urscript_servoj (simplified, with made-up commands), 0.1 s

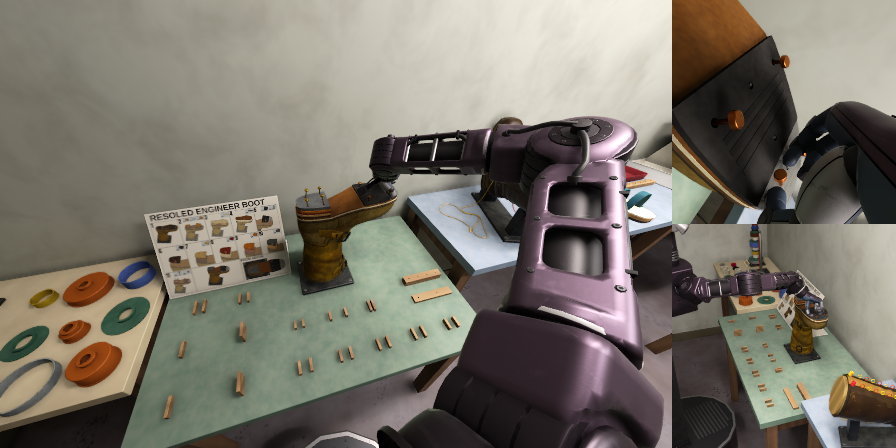R joints -46 119 34 97 59 -66 47, 521 -449 330, -13 -48 -87, 97 -26 0, 11, tips 14 23 91, 15 56 91, 5 36 62, -8 34 56, -18 33 50. Torso joints 632. Base. Camera 124 -45 682, 66 -38 -65, -50 -87 0
servoj([-0.8031, 2.0817, 0.5960, 1.6968, 1.0371, -1.1441, 0.8161])
rq_move(222)
set_thumb([0.014, 0.023, 0.091])
set_index([0.015, 0.056, 0.091])
set_middle([0.005, 0.036, 0.062])
set_ring([-0.008, 0.034, 0.056])
set_little([-0.018, 0.033, 0.050])
set_torso([0.632])
set_base([0.000, 0.000, 0.0000])

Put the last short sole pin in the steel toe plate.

servoj([-0.8061, 2.0816, 0.5952, 1.6951, 1.0369, -1.1410, 0.8162])
set_thumb([0.015, 0.023, 0.091])
set_index([0.015, 0.056, 0.092])
set_little([-0.018, 0.033, 0.051])
set_base([0.000, 0.000, -0.0003])
